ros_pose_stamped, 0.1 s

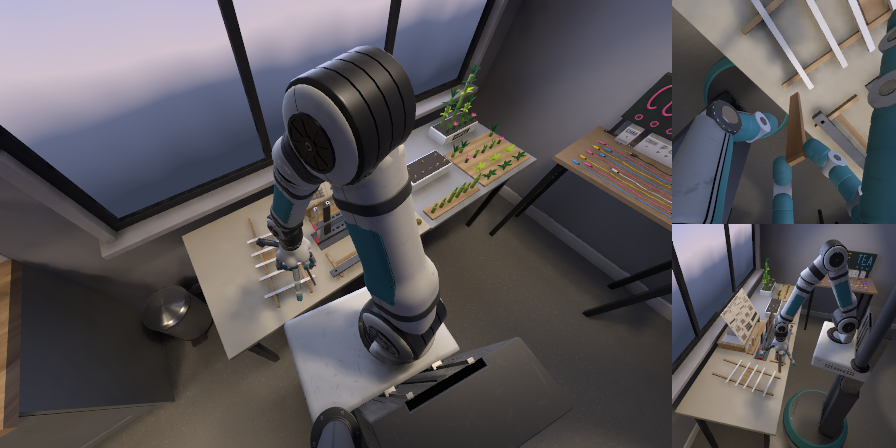R 368 134 258, 0 0 -100, 3 -100 0, 34, tips 0 -23 145, 108 -35 134, 16 20 146, -17 20 146, -107 -35 134. Base. Camera 6 160 1015, 50 -23 -83, -41 -91 0
pose: {position: {x: 0.3683, y: 0.1337, z: 0.2575}, orientation: {x: -1.000, y: -0.017, z: 0.002, w: 0.000}}
gripper: {position: 0.0339}
thumb: {thumb_x: 0.0000, thumb_y: -0.0228, thumb_z: 0.1451}
index: {index_x: 0.1081, index_y: -0.0352, index_z: 0.1336}
middle: {middle_x: 0.0165, middle_y: 0.0202, middle_z: 0.1462}
ring: {ring_x: -0.0166, ring_y: 0.0200, ring_z: 0.1458}
little: {little_x: -0.1072, little_y: -0.0346, little_z: 0.1344}
base: {forward: 0.0000, left: 0.0000, turn_left: 0.000}

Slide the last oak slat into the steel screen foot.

pose: {position: {x: 0.3744, y: 0.1243, z: 0.2617}, orientation: {x: -0.999, y: -0.044, z: 0.003, w: 0.000}}
gripper: {position: 0.0140}
thumb: {thumb_x: 0.0000, thumb_y: -0.0135, thumb_z: 0.1405}
index: {index_x: 0.1040, index_y: -0.0337, index_z: 0.1372}
middle: {middle_x: 0.0094, middle_y: 0.0120, middle_z: 0.1416}
ring: {ring_x: -0.0086, ring_y: 0.0123, ring_z: 0.1412}
little: {little_x: -0.1030, little_y: -0.0336, little_z: 0.1375}
base: {forward: 0.0002, left: 0.0001, turn_left: 0.000}
